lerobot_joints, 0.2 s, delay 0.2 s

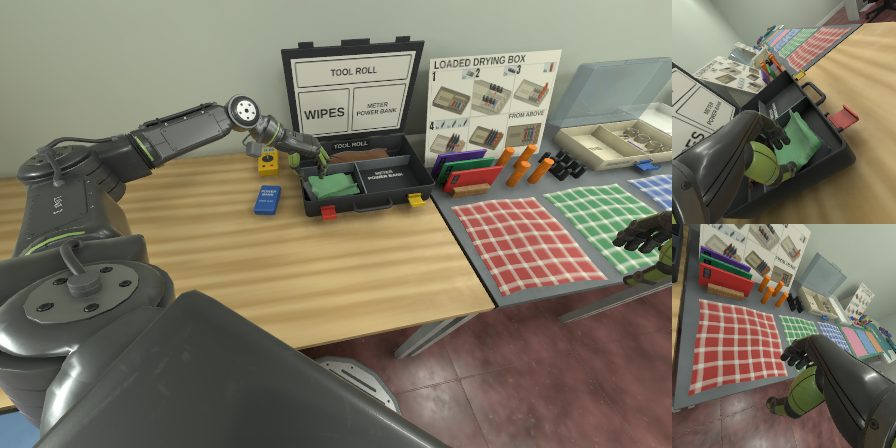R joints 87 71 -76 118 66 -74 49, 484 -301 161, 3 0 -100, 100 -1 3, 60, tips 15 9 124, 21 85 125, 4 84 125, -13 85 122, -28 86 109. L joints 63 73 -65 93 113 -52 -45, 500 325 77, 10 -14 -99, -60 78 -17, 27, tips 15 -26 124, 21 -68 125, 4 -68 125, -13 -69 122, -28 -70 109. Torso joints 344. Base. Head 28 52. Camera 88 36 505, 54 29 -79, 47 -88 0
{"right_j1.pos": 87.1, "right_j2.pos": 70.9, "right_j3.pos": -76.2, "right_j4.pos": 117.8, "right_j5.pos": 65.5, "right_j6.pos": -74.0, "right_j7.pos": 49.2, "right_grip.pos": 63, "right_thumb_x.pos": 14.8, "right_thumb_y.pos": 9.3, "right_thumb_z.pos": 124.2, "right_index_x.pos": 21.3, "right_index_y.pos": 84.5, "right_index_z.pos": 125.1, "right_middle_x.pos": 3.8, "right_middle_y.pos": 84.3, "right_middle_z.pos": 125.2, "right_ring_x.pos": -12.7, "right_ring_y.pos": 84.7, "right_ring_z.pos": 121.7, "right_little_x.pos": -27.9, "right_little_y.pos": 86.5, "right_little_z.pos": 109.4, "left_j1.pos": 63.2, "left_j2.pos": 72.6, "left_j3.pos": -65.2, "left_j4.pos": 92.7, "left_j5.pos": 113.3, "left_j6.pos": -52.4, "left_j7.pos": -44.8, "left_grip.pos": 28, "left_thumb_x.pos": 14.7, "left_thumb_y.pos": -25.9, "left_thumb_z.pos": 124.3, "left_index_x.pos": 21.2, "left_index_y.pos": -68.0, "left_index_z.pos": 125.1, "left_middle_x.pos": 3.9, "left_middle_y.pos": -68.3, "left_middle_z.pos": 125.0, "left_ring_x.pos": -13.0, "left_ring_y.pos": -68.8, "left_ring_z.pos": 121.8, "left_little_x.pos": -27.7, "left_little_y.pos": -70.3, "left_little_z.pos": 109.4, "t1.pos": 343.6, "forward.pos": 0.0, "left.pos": 0.0, "turn_left.pos": 0.0, "pan.pos": 27.9, "tilt.pos": 52.1}

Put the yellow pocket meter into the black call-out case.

{"right_j1.pos": 87.2, "right_j2.pos": 70.9, "right_j3.pos": -76.2, "right_j4.pos": 117.8, "right_j5.pos": 65.5, "right_j6.pos": -74.0, "right_j7.pos": 49.2, "right_grip.pos": 63, "right_thumb_x.pos": 14.8, "right_thumb_y.pos": 9.0, "right_thumb_z.pos": 124.2, "right_index_x.pos": 21.3, "right_index_y.pos": 84.7, "right_index_z.pos": 125.1, "right_middle_x.pos": 3.8, "right_middle_y.pos": 84.5, "right_middle_z.pos": 125.2, "right_ring_x.pos": -12.7, "right_ring_y.pos": 84.9, "right_ring_z.pos": 121.7, "right_little_x.pos": -27.7, "right_little_y.pos": 85.7, "right_little_z.pos": 109.4, "left_j1.pos": 65.9, "left_j2.pos": 77.8, "left_j3.pos": -62.2, "left_j4.pos": 93.4, "left_j5.pos": 112.1, "left_j6.pos": -60.3, "left_j7.pos": -44.3, "left_grip.pos": 46, "left_thumb_x.pos": 14.7, "left_thumb_y.pos": -15.5, "left_thumb_z.pos": 124.3, "left_index_x.pos": 21.2, "left_index_y.pos": -78.4, "left_index_z.pos": 125.1, "left_middle_x.pos": 3.9, "left_middle_y.pos": -78.8, "left_middle_z.pos": 125.0, "left_ring_x.pos": -12.4, "left_ring_y.pos": -79.3, "left_ring_z.pos": 121.8, "left_little_x.pos": -27.2, "left_little_y.pos": -80.0, "left_little_z.pos": 109.4, "t1.pos": 343.6, "forward.pos": 0.1, "left.pos": 0.1, "turn_left.pos": 0.0, "pan.pos": 27.9, "tilt.pos": 52.1}
